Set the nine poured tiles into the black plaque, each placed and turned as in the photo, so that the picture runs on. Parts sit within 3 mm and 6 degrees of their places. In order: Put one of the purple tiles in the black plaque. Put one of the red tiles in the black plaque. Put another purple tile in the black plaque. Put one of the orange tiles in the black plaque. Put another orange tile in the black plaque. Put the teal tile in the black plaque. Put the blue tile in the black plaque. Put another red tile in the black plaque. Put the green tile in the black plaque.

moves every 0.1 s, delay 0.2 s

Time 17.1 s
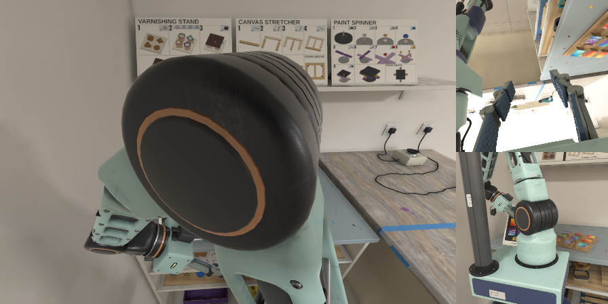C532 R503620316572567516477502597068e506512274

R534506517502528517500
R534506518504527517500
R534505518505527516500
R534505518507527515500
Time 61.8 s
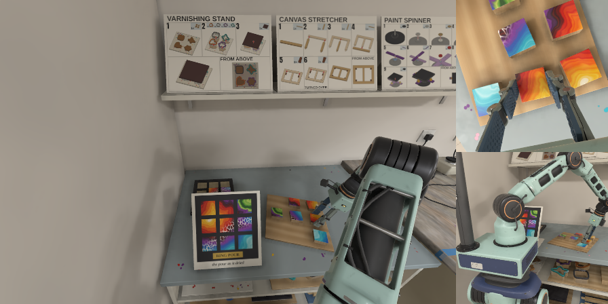C532 R606665381468594510528500596051e584549319

R500497500
R500494500
R500488500
R499484501
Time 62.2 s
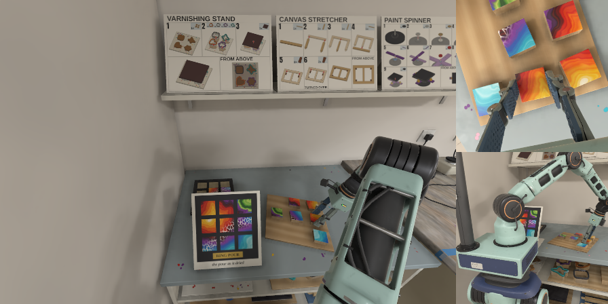C532 R606665381468594510528500596050e583549319

R492482505500502501500
R482484511500505501500
R470486519501508500500
R461489525501510500500
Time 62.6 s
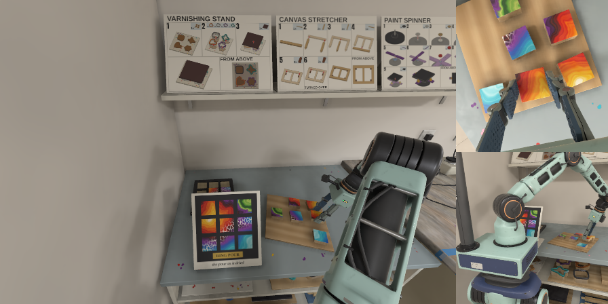C532 R604659382467594511530500595050e582545317

R454491529501512500500
R451493529501513500500
R449494529501513501500
R450494527501513501500e468492507
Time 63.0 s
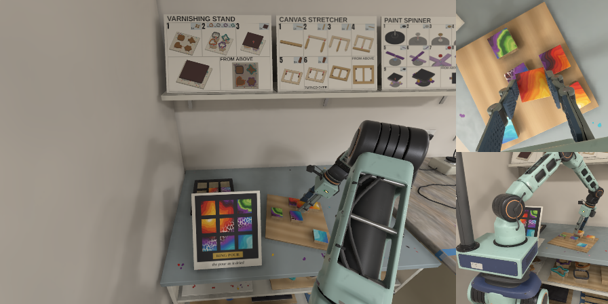C532 R588654392469594516543499590050e572539319

R449496527501513500500
R449496526502513500500
R448497525502513500500
R448497524501513500500
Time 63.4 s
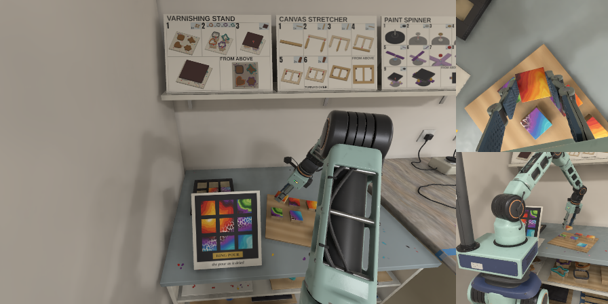C532 R566651405473593523561498580050e558536322

R447498523501513500500
R447499523502513500500
R447499522502514500500
R447499521501513499500
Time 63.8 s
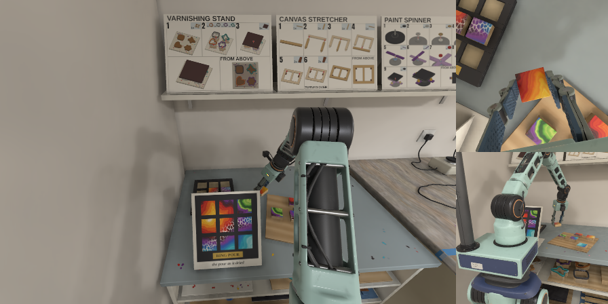C532 R543650415478593530575497566050e543535324

R445500520501513499500
R446500520502513500500
R446501518502513500500
R444501518502513500500
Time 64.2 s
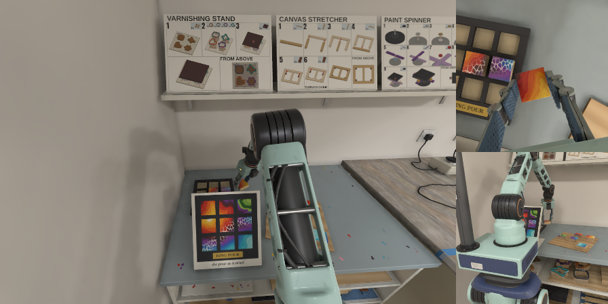C532 R519650425485592535587495549050e525538327

R444502517502513499500e447526498
R445503516502513499500
R447504514502512500500
R451505513502512500500
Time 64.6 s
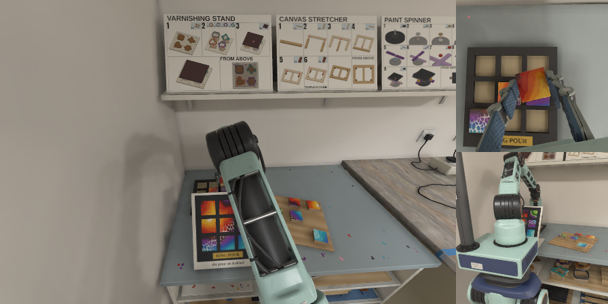C532 R495650432493592539595494531050e503547327

R459507511501510500500
R466508508501507500500
R476508505501505500500
R486507503501503500500
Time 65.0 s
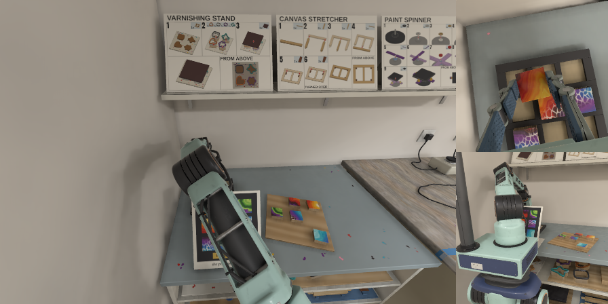C532 R475652437500591541599493515050e488562327

R493505502
R498503501
R500501500500501501500
R500500500
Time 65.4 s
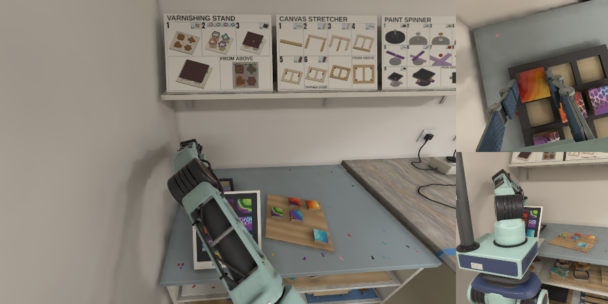C532 R466655439504591541599492509050e485569328

R500500500500500500500
R500500500
hold
R500502501
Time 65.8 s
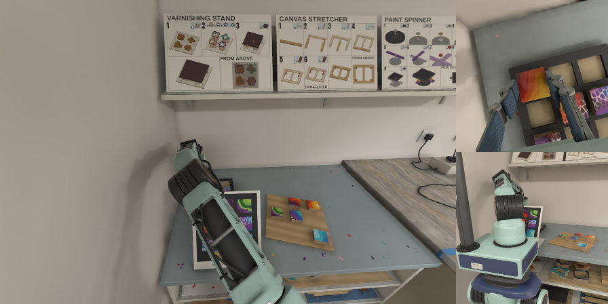C532 R466656439503591541599493508050e485569328

R500504502501500499500
R501509502
R500512501501500499500
R501513501
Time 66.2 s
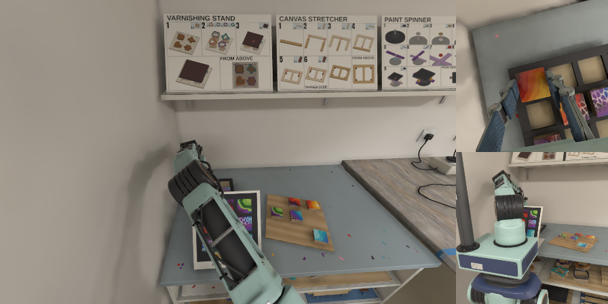C532 R466657440504591542599492508050e484570328

R500510500
R500507500
R500504500
R499502498
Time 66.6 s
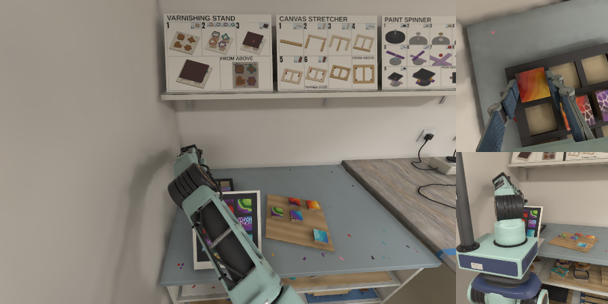C532 R466662440505590543599491508050e484573329

R498501497
R499502499498500502500
R501504501495500504500
R502506502494500505500
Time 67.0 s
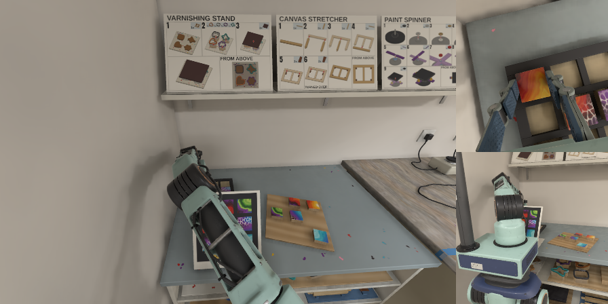C532 R466663440504590543599491508050e483573329

R501505501496500504500
R501503501498500503500
hold
hold
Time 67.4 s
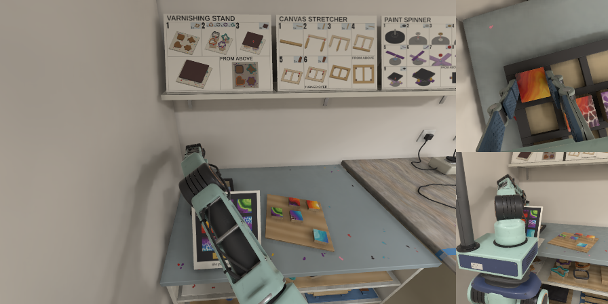C532 R466664440498593536600499508050e488576333

R500502500500500499510
R500502500500500499505
hold
hold
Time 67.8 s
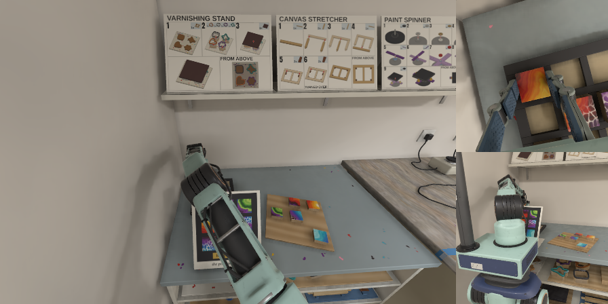C532 R466665440498594535600499508054e489576334

hold
hold
hold
hold
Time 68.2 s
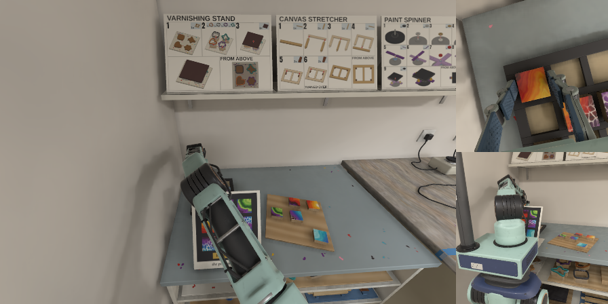C532 R466665440498594535600499508055e489576334

hold
R500499501
R500497501
R500492500
R501487500500500500512
R508485499500502500500
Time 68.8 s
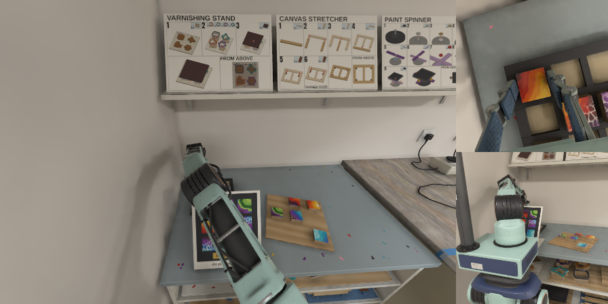C532 R466664440498594535600499508056e489576334

R517486499500506500500
R530487497500511500500
R543487495499515500500
R553489493499518500500
